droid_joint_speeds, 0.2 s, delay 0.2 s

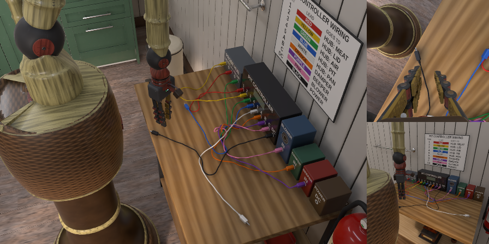R joints -7 21 49 112 -2 -3 -114, 365 43 91, 1 0 -100, 83 55 1, 28. Torso joints 409. Base. Camera 160 -952 1088, 19 68 -71, 96 -29 -3

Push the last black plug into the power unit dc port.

[0.01, 0.14, 0.13, -0.15, -0.34, -0.12, 0.25, 0.79, 0.000, 0.000, 0.000, 0.00]
